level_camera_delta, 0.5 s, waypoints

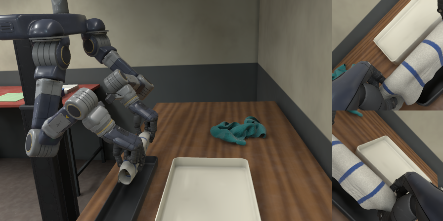R -125 409 816, 0 100 0, 100 0 4, 18, tips 16 25 124, 15 71 126, 6 45 63, -10 43 56, -22 42 51. L -91 410 1040, -1 100 0, -94 -1 33, 10, tips 16 -28 125, 15 -60 126, 7 -45 63, -11 -43 56, -22 -42 51. Base. Camera 1351, -2 28 96, 100 6 0

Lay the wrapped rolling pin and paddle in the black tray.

R477500388499500500485t500518495i503482495m500500500r500500500l500500500 L478499390499500500490t500481495i503519493m500500500r500500500l501500500 B500500500
